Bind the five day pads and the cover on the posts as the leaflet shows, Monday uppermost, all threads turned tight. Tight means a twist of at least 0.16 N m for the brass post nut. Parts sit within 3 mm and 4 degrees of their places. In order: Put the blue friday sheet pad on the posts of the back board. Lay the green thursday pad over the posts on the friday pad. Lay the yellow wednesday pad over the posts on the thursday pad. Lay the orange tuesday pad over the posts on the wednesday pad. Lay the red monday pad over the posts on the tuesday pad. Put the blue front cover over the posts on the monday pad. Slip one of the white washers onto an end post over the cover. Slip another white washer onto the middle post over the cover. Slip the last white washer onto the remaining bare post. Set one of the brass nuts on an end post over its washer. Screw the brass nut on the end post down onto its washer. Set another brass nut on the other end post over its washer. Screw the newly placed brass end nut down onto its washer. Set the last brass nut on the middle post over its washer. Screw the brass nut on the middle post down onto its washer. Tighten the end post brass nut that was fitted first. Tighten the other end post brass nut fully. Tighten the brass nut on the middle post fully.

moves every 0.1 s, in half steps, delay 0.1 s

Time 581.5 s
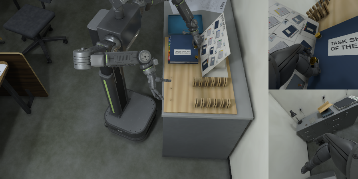C555 R517777436583553481456541420081t513490603i518589604m503590605r489590602l476588586e419732455 L592895615499600501448499586011t518477591i514444592m506462553r491464547l482465542e541793656

hold
Lt496482490
hold
hold
L497500500498510499500
L496500499498520499500
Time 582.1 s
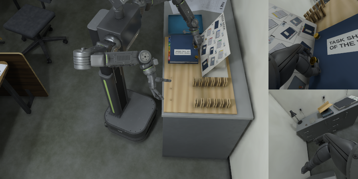C555 R517777436583553481456541420081t513490603i518589604m503590605r489590602l476588586e418732455 L592895615499600501453499588010t519476591i514444592m506462553r491464547l482465542e541794656

L497498500500526500500
L498498499500526500500t495482491i504519488
L498498499501520498500
hold
hold
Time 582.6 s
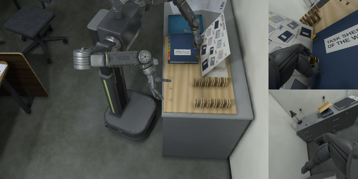C555 R517777436583553481456541420081t513490603i518589604m503590605r489590602l476588586e419732455 L592895615500600501466499594010t518476591i514444592m506462553r491464547l482465542e542795654

L497498500500502500500
hold
hold
L496498499500510500500
L496498499500518500500t495483491
L496498499500526500500
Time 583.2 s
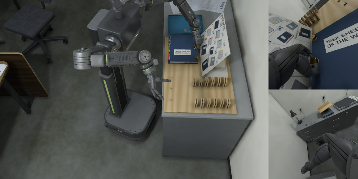C555 R517777436583553481456541420081t513490603i518589604m503590605r489590602l476588586e419732455 L592895615500600501468499595010t517476591i514444592m506462553r491464547l482465542e542795654

L497498500500526500500
L498498499500520500500
hold
hold
hold
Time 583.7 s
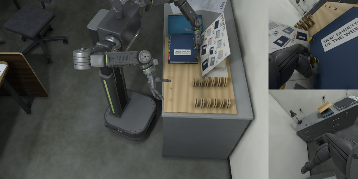C555 R517777436583553481456541420081t513490603i518589604m503590605r489590602l476588586e419732455 L592895615500600501482499598010t517476591i515444592m506462553r491464547l482465542e544796652

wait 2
Lt497491496i502511495
Lt500499500i500501500
Lt500501500i500499500
Lt500502500i500498500
Lt499502500i500498500
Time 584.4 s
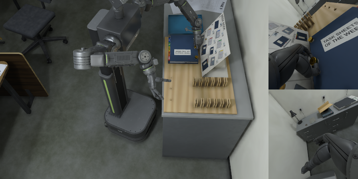C555 R517777436583553481456541420081t513490603i518589604m503590605r489590602l476588586e419732455 L592895615500600501483499599012t517478592i514443592m506462553r491464547l482465542e544796651

Lt499503501i500497500
Lt499502500
Lm500500501r500501501l500500501
Lt499500499m500501505l501502502
Lt498500499r500502505l500501503
Lm500500505r500501503l500501505
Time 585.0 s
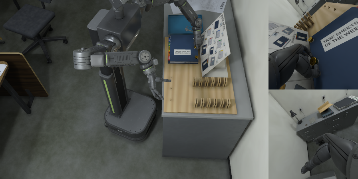C555 R517777436583553481456541420081t513490603i518589604m503590605r489590602l476588586e419732455 L592895615500600501483499599016t516481591i514440592m506463556r491465548l482466544e544796651

Li500501499m500500505r500501506l500501505
hold
Lm500500503r500500504
Ll501500501
Lr500500501
L499496502t499501500i499498500
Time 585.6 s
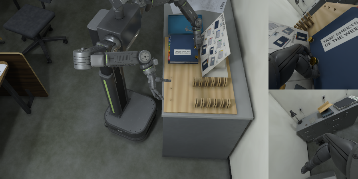C555 R517777436583553481456541420081t513490603i518589604m503590605r489590602l476588586e419732455 L592895615500600501483499599016t514481591i514441591m506463562r492466555l482467549e544796651

L497484500
L497466500
L496444495497498500500t500501500
L498428483494496501500e484462531
L492426458489488501500
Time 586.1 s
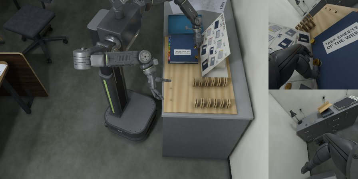C555 R517777436583553481456541420081t513490603i518589604m503590605r489590602l476588586e419732455 L592889614500600500483500598018t514482591i514439591m506463562r492466556l482467550e543793654

L484436432486478502500
L480468408490472500500
L480502396498468499500
L487530396506470499500
L495546408510474500500
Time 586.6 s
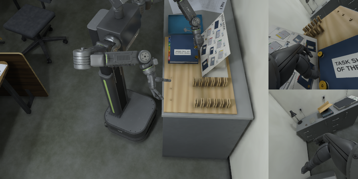C555 R517777436583553481456541420081t513490603i518589604m503590605r489590602l476588586e419732455 L590882599500600495467505594018t514482591i514439591m506463562r492466556l482467550e542787656

L500550434508482499500
L501548463506490499500
L498532486
hold
hold
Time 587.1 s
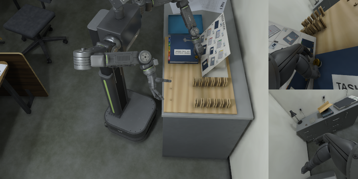C555 R517777436583553481456541420081t513490603i518589604m503590605r489590602l476588586e418732455 L590891588500600500457500590018t514482591i514439591m506463562r492466556l482467550e549790645

hold
hold
L497508500
L497516500
L497520500
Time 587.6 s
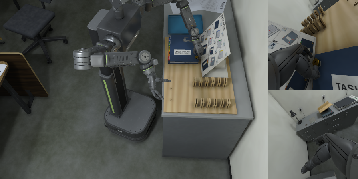C555 R517777436583553481456541420081t513490603i518589604m503590605r489590602l476588586e419732455 L590892588500600500457500590018t514482591i514439591m506463562r492466556l482467550e549791645

L499518502
L499512502
hold
hold
hold
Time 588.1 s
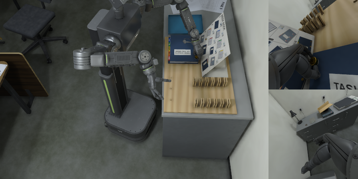C555 R517777436583553481456541420081t513490603i518589604m503590605r489590602l476588586e418732455 L590895588500600500457500590018t514482591i514439591m506463562r492466556l482467550e549794644

Lt500497500i500503500
Lt501495500i501505500
hold
Li501505500
Lt499503500i500505500
Lt500497498i501506498m500500499r500500499
Lt501488495i502511494m500500497r500500497l500500498
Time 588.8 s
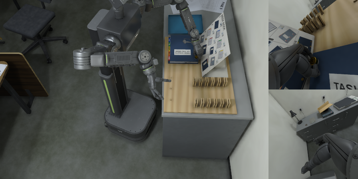C555 R517777436583553481456541420081t513490603i518589604m503590605r489590602l476588586e419732455 L590895588500600500457500590012t514479591i515444592m506463562r492466556l482467550e549794644

Lt502482492i503516490
Li503515491m500500497
Lt502482492i502518490m500500497r500500498l501500498
Lr500500498
Lm500500497r500500498l501499498
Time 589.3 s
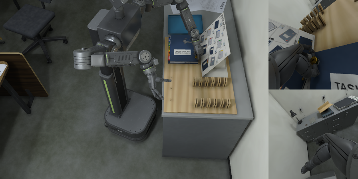C555 R517777436583553481456541420081t513490603i518589604m503590605r489590602l476588586e418732455 L590895588500600500457500590010t513477590i521446592m506463558r492466553l482467547e549794644

hold
L500500500500508500500t504482491m500500498r500500498l500500498
L500500500500516500500i504519489m500500498r500500498l500500498
L499500502500522500500e496518502
L497500500500524500500
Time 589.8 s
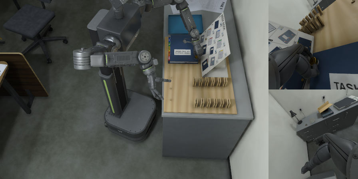C555 R517777436583553481456541420081t513490603i518589604m503590605r489590602l476588586e419732455 L590895588500600500460500592010t514477591i514445592m506463554r492466550l482467544e549795644

L497500500500526500500m500499499r500499499l500499499
L497500500500526500500
L497500500500528500500
L497500500500526500500
Lr500499499l500499500
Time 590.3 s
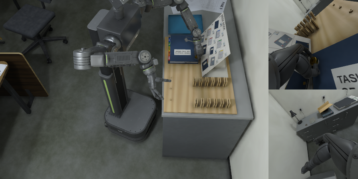C555 R517777436583553481456541420081t513490603i518589604m503590605r489590602l476588586e418732455 L590895588500600500478500597011t515477591i514445592m506462553r492465548l482466543e548798644

L496500499498510499500
hold
hold
hold
hold
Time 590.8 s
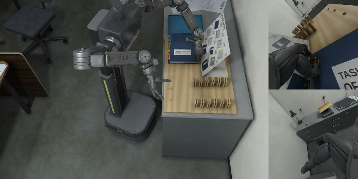C555 R517777436583553481456541420081t513490603i518589604m503590605r489590602l476588586e418732455 L590895588500600500485501599011t516477591i514445592m506462553r492465547l482465543e548799644

L496500499500510500500
L496500499500518500500
L496500499500526500500
L496500499500528500500
L496500499500528500500
L496500499500528500500
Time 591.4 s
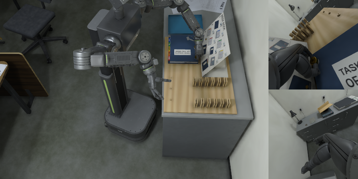C555 R517777436583553481456541420081t513490603i518589604m503590605r489590602l476588586e418732455 L590895588500600500497500600011t516477591i514445592m506462553r492465547l482465543e548800642

L496500499500520500500
Lt499482491i504519488r499499499
hold
hold
L494500501500508500500
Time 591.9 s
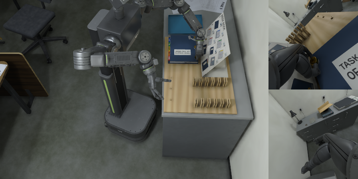C555 R517777436583553481456541420081t513490603i518589604m503590605r489590602l476588586e418732455 L590895588500600500509500600011t516477591i514445592m506462553r491464547l482465543e549801640

L494500501500514500500
L494500501500520500500
L496500499500520500500
L496500499500516500500
hold
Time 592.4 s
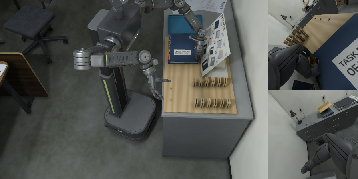C555 R517777436583553481456541420081t513490603i518589604m503590605r489590602l476588586e418732455 L590895588500600500518500598011t516477591i514445592m506462553r491464547l482465543e550802639

hold
hold
hold
L497498500500500500500
hold
hold
Lt498482492
L497498500500500500500
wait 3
Lt498487495i503514492
Lt499496499i501505498
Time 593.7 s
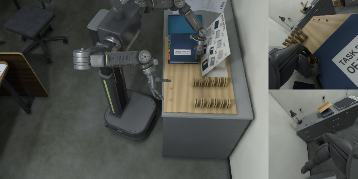C555 R517777436583553481456541420081t513490603i518589604m503590605r489590602l476588586e418732455 L590895588500600500520500598011t516477591i514445592m506462553r491464547l482465543e550802638

Lt500501500i500499500
Lt500502500
Lt500502500i500498500
Lt500503500i500498500
Lt499503500i499497500
Lt499501500
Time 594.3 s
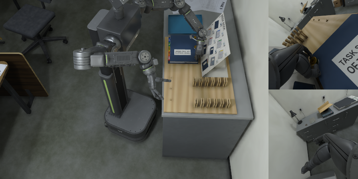C555 R517777436583553481456541420081t513490603i518589604m503590605r489590602l476588586e418732455 L590895588500600500520500598015t516480591i514443592m506462553r491464547l482465543e550802638

Li500498499m500501504r500501503l500502502
Lt499499499m500500505l500501502
Li500500499m500500505r500502506l500502504
Lm500500505r500500503
Lt499500500r500500503l500500501
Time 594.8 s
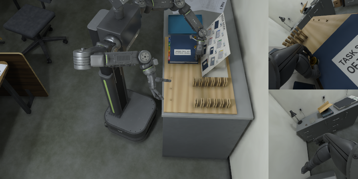C555 R517777436583553481456541420081t513490603i518589604m503590605r489590602l476588586e418732455 L590895588500600500521500598017t515481590i514440592m506463558r491465550l481466545e550802638

Lm499501503r500500502l501500501
Ll501500501
Lm500500501r500500502
Ll500500501
L498498503500502500500r500500501l500500501
Lr500501501l500500501
Ll500500501
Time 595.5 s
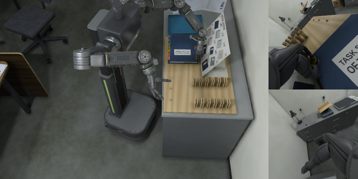C555 R517777436583553481456541420081t513490603i518589604m503590605r489590602l476588586e418732455 L590895588500600500521500598016t514481590i514440591m505463562r491465555l482467549e550802638

hold
Ll501500501
hold
Lt500501500i500499500
L497488500
L496470499
L497450510498496499500
L499436527497488500500
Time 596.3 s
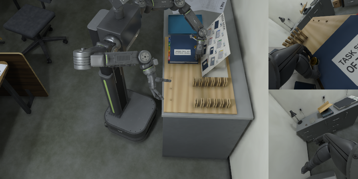C555 R517777436583553481456541420081t513490603i518589604m503590605r489590602l476588586e418732455 L590893588500600500521500598018t514482590i514439591m505463562r491466556l482467550e550801639

L499436550497476500500
L500450571496466502500
L501464584496458502500
L501474590495454504500
L500478588496454502500
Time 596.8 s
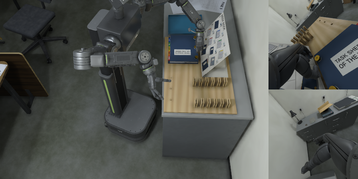C555 R517777436583553481456541420081t513490603i518589604m503590605r489590602l476588586e418732455 L590882598500600498504502600018t514482590i514439591m505463562r491466556l482467550e545792652

L498482587496452502500
L496486583499452502500
L496490580499452502500
L498494577500454500500
L500500576500454500500
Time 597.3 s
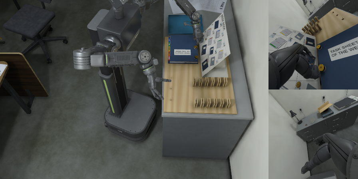C555 R517777436583553481456541420081t513490603i518589604m503590605r489590602l476588586e418732455 L590879616500600495470504595018t514482590i514439591m505463562r491466556l482467550e534789664

L500506571502454501500
L503510568502452501500
L507516566503452502500
L508522565504452501500
L511530561504454501500
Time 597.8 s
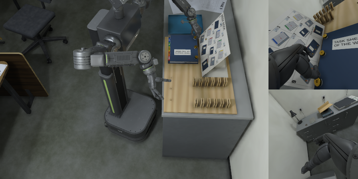C555 R517777436583553481456541420081t513490603i518589604m503590605r489590602l476588586e419732455 L591880631500600496440503580018t514482590i514439591m505463562r491466556l482467550e528787670

L513534555506454499500
L513542543506462499500
L510546530506474499500
L505540516504486501500
hold
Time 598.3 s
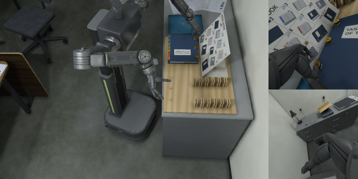C555 R517777436583553481456541420081t513490603i518589604m503590605r489590602l476588586e419732455 L594888641500600499419501559018t514482590i514439591m505463562r491466556l482467550e528789669

hold
hold
hold
hold
L498500499
L500506497
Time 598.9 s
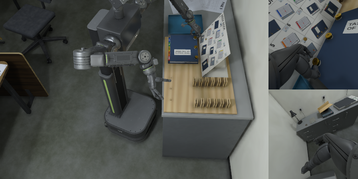C555 R517777436583553481456541420081t513490603i518589604m503590605r489590602l476588586e419732455 L594891642500600500418499557018t514482590i514439591m505463562r491466556l482467550e529791668

L502514497
L500520497
L500520500498498499500
hold
L497506500
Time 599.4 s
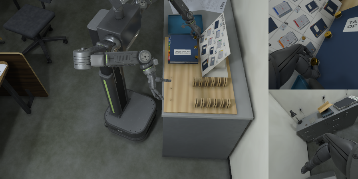C555 R517777436583553481456541420081t513490603i518589604m503590605r489590602l476588586e419732455 L594894642499600500418499557018t514482590i514439591m505463562r491466556l482467550e530794667

hold
hold
hold
Lt500497500i500503500
Lt500495500i500505500
L498498499
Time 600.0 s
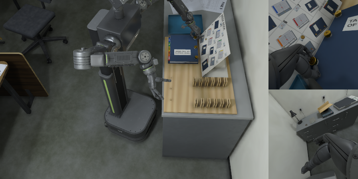C555 R517777436583553481456541420081t513490603i518589604m503590605r489590602l476588586e419732455 L594895642500600500417500556017t514481590i514440591m505463562r491466556l482467550e530794666

Li500505500
Lt500500499i500503499
Lt501493497i502509496m500500498r500500498l500500499
Lt502486494i503515492m500500497l500500498
Lt502484493i503516491r500500497
Lt502482492i503518490m500500497l501500498
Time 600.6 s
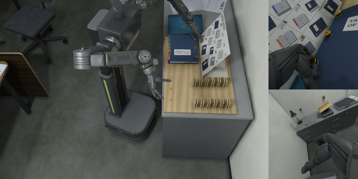C555 R517777436583553481456541420081t513490603i518589604m503590605r489590602l476588586e419732455 L594895642500600500417500556011t514477590i515445591m506463560r491466554l482467549e530794666

Lr500500498l501500498
Lt501487495i502514493m500500497r500500498
L497498498t500486494i501515492r500500498l500500498
L498498499500502500500t501484493i502517491m500500497r500500498l500500498
L500498500500508500500t502482492i504518490r500500498
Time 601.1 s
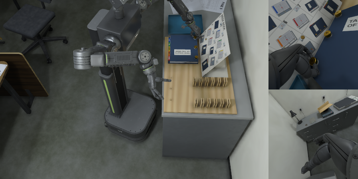C555 R517777436583553481456541420081t513490603i518589604m503590605r489590602l476588586e419732455 L594895642500600500417500556011t514477590i515444592m506463556r492467551l482467546e530794666

L500498500500516500500m500500498r500500498l500499498
L500498500500522500500m500499498r500499498
L500498500501526498500t501484493i503516491
L498498499501526498500t501483492i504517490r500499499l500499499
L498498499500526500500t500484493i504516491r500499499
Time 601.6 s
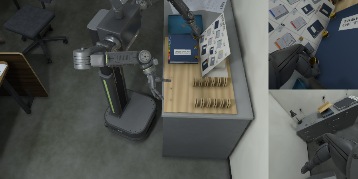C555 R517777436583553481456541420081t513490603i518589604m503590605r489590602l476588586e419732455 L595895642500600500425500566011t516477591i514445592m506462553r492466548l482466544e531795666

L497498498500526500500t500483492i504517490
L497498498500526500500t499482491i502518489r500499499
hold
L500498503500510500500i502517490r500499499
hold
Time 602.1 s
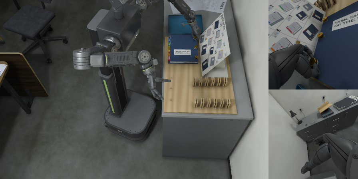C555 R517777436583553481456541420081t513490603i518589604m503590605r489590602l476588586e419732455 L594895641500600500437500578011t515477591i516445592m506462553r492465547l482465543e532797664

hold
hold
L500500503501508498500
L500500503501516498500
L500500503500522500500
L500500503500524500500
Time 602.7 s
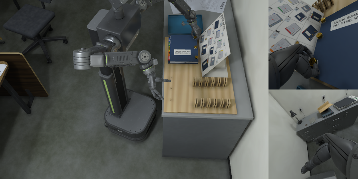C555 R517777436583553481456541420081t513490603i518589604m503590605r489590602l476588586e419732455 L594895641500600500441500581011t515477591i515445592m506462553r492464547l482465543e532797664

L500500503500524500500
L500500503500526500500
L500500503500526500500
L499500502500526500500
hold
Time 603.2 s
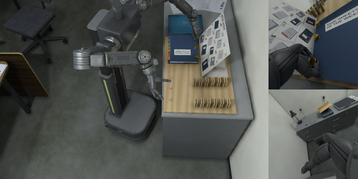C555 R517777436583553481456541420081t513490603i518589604m503590605r489590602l476588586e419732455 L594895641500600500457500590011t518477591i514445592m506462553r492464547l482465543e534800661

L499500502500510500500
hold
hold
hold
Lt498487494i503514492
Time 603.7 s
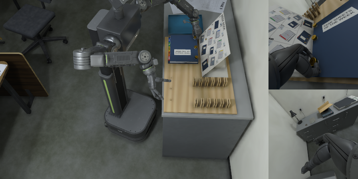C555 R517777436583553481456541420081t513490603i518589604m503590605r489590602l476588586e419732455 L594895641500600500464500593011t519477591i514445592m506462553r492464547l482465543e535801660

Lt499495498i501505498
Lt500501500i500499500
Lt499502500
Lt499503500i499498500
Lt499503501i499498500
Lt500502500i500497500
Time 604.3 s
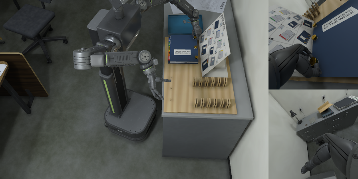C555 R517777436583553481456541420081t513490603i518589604m503590605r489590602l476588586e419732455 L595895642500600500464500593014t519479591i514443592m506462553r492464547l482465543e535801660

hold
Lt499500500m500501502r500500501l500500501
Lt498500500m500501505r500501503l500501503
Lt497500500r500502506
Lt497500500m500500505l501502504
Lm500500505l500500503
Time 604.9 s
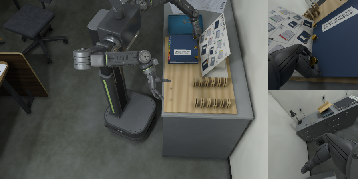C555 R517777436583553481456541420081t513490603i518589604m503590605r489590602l476588586e419732455 L594895642500600500464500593016t516480591i514440592m506463557r492466551l482466546e535801660

Lr500500503
Lt499500500r500500502l500500501
L498498499500492500500t499499500i500501500l500500501
L498498499500476500500m500500501r500500501l501501502
L497498500500456500500l500500501
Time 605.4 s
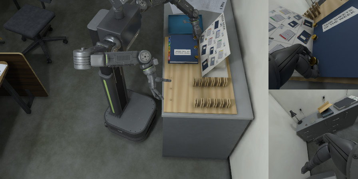C555 R517777436583553481456541420081t513490603i518589604m503590605r489590602l476588586e419732455 L595895642499600500462500592016t514480591i514441592m506463562r492466554l482467549e535801660

L497498500500438500500
L497496500500426500500l500500501
L497496500501420498500
L497496500500432497500
L497498500500458497500
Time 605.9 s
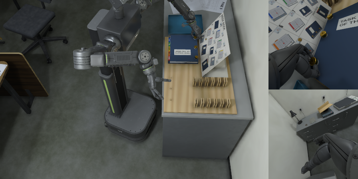C555 R517777436583553481456541420081t513490603i518589604m503590605r489590602l476588586e419732455 L595895642499600500424499565015t514480591i514441592m506463563r492466555l482467550e531796665

Li500500499
L497498500500494500500
hold
hold
hold
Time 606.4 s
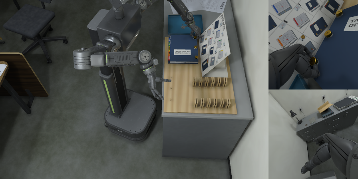C555 R517777436583553481456541420081t513490603i518589604m503590605r489590602l476588586e419732455 L594895642500600500416500555015t514480591i514441591m506463563r492466555l482467550e530794667

Lt500497500i500502501
Lt500495500i500505501
hold
L500500500t500501499i500501499
Lt501494497i502507496m500500499r500500499l500500499
Lt502486493i503513492m500500497r500500497l501500498
Lt502481492i503517491
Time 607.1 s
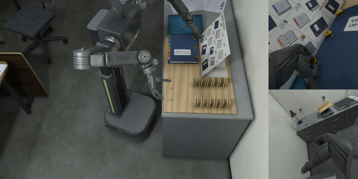C555 R517777436583553481456541420081t513490603i518589604m503590605r489590602l476588586e419732455 L595895642500600500416500555011t514478590i515445591m506463562r492466555l482467550e530794666

L497498500m500500497l501500498
Lt501481491i501517491m500500497r500500498l500500498
Lr500500498l500500498
L498498499500502500500m500500497r500500498l500500498
L499500502500508500500t503481490r500500498l500500498
